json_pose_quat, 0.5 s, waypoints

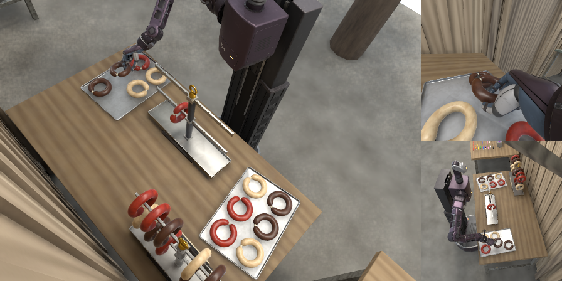R 396 -341 85, 37 42 -83, 84 -53 11, 10, tips 14 25 104, 13 57 105, 6 38 53, -8 36 47, -18 35 43. Base. Camera 693 633 1158, -35 -37 -86, -85 52 12
{"arm": {"position": [0.396, -0.341, 0.085], "rotation": [0.091, -0.829, -0.477, -0.278], "gripper": 0.010, "thumb": [0.014, 0.025, 0.104], "index": [0.013, 0.057, 0.105], "middle": [0.006, 0.038, 0.053], "ring": [-0.008, 0.036, 0.047], "little": [-0.018, 0.035, 0.043]}, "base": [0.000, 0.000, 0.000]}

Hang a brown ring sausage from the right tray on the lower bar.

{"arm": {"position": [0.399, -0.253, 0.132], "rotation": [0.332, -0.732, -0.431, -0.410], "gripper": 0.000, "thumb": [0.015, 0.043, 0.098], "index": [0.016, 0.038, 0.099], "ring": [-0.008, 0.035, 0.048], "little": [-0.018, 0.034, 0.044]}}
